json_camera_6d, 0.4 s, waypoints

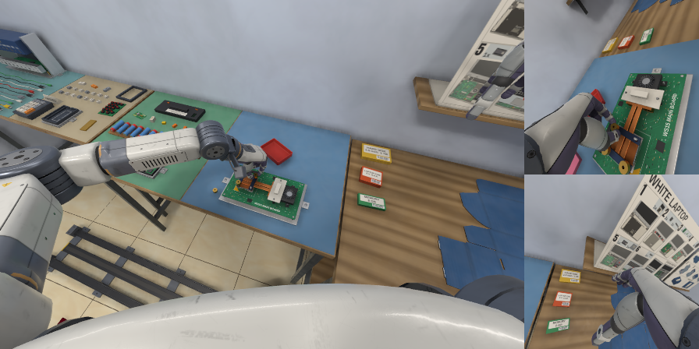R 416 -141 360, 0 59 81, 73 -55 40, 96, tips 15 -12 123, 21 106 124, 4 106 125, -13 107 122, -28 104 102. L -22 0 634, 0 59 81, -85 43 -32, 3, tips 14 -35 124, 16 -60 126, 6 -45 63, -10 -43 56, -22 -42 51. Base. Head -5 54. Camera 575, 0 -59 -81
{"right": {"position": [0.416, -0.141, 0.360], "rotation": [-0.685, -0.590, 0.427, 0.728, -0.553, 0.404], "gripper": 0.096, "thumb": [0.015, -0.012, 0.123], "index": [0.021, 0.106, 0.124], "middle": [0.004, 0.106, 0.125], "ring": [-0.013, 0.107, 0.122], "little": [-0.028, 0.104, 0.102]}, "left": {"position": [-0.022, 0.000, 0.634], "rotation": [0.530, 0.686, -0.498, -0.848, 0.426, -0.315], "gripper": 0.003, "thumb": [0.014, -0.035, 0.124], "index": [0.016, -0.060, 0.126], "middle": [0.006, -0.045, 0.063], "ring": [-0.010, -0.043, 0.056], "little": [-0.022, -0.042, 0.051]}, "base": [0.000, 0.000, 0.000], "head": [-0.089, 0.941]}

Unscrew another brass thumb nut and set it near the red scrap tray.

{"right": {"position": [0.416, -0.140, 0.360], "rotation": [-0.685, -0.590, 0.428, 0.729, -0.553, 0.404], "gripper": 0.096, "thumb": [0.015, -0.012, 0.123], "index": [0.021, 0.106, 0.124], "middle": [0.004, 0.106, 0.125], "ring": [-0.013, 0.107, 0.122], "little": [-0.028, 0.104, 0.102]}, "left": {"position": [-0.022, 0.000, 0.635], "rotation": [0.980, 0.162, -0.113, -0.198, 0.792, -0.578], "gripper": 0.000, "thumb": [0.016, -0.044, 0.121], "index": [0.018, -0.048, 0.122], "middle": [0.006, -0.045, 0.063], "ring": [-0.011, -0.043, 0.055], "little": [-0.022, -0.042, 0.051]}, "base": [0.000, 0.000, 0.001], "head": [-0.089, 0.941]}
